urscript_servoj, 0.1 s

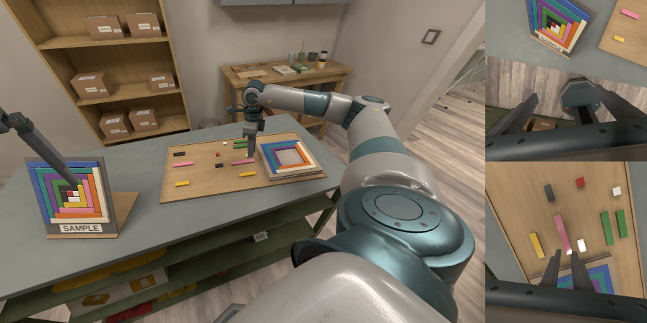R joints 70 68 -70 106 -97 94 0, 545 -457 931, 0 0 -100, 58 -82 0, 22. L joints 115 33 -87 112 -64 98 -99, 494 123 1183, 0 0 -100, 0 -100 0, 128. Torso joints 711. Base. Head -40 44. Camera 119 -54 1440, 55 -46 -69, -64 -77 0
servoj([1.2265, 1.1938, -1.2153, 1.8459, -1.6853, 1.6346, 0.0084]) # right
rq_move(210) # right
servoj([2.0038, 0.5833, -1.5101, 1.9608, -1.1209, 1.7022, -1.7218]) # left
rq_move(0) # left
set_torso([0.711])
set_base([0.000, 0.000, 0.0000])
set_head([-0.6919, 0.7648])

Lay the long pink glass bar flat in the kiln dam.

servoj([1.2377, 1.1407, -1.2212, 1.8259, -1.6945, 1.6463, -0.1880]) # right
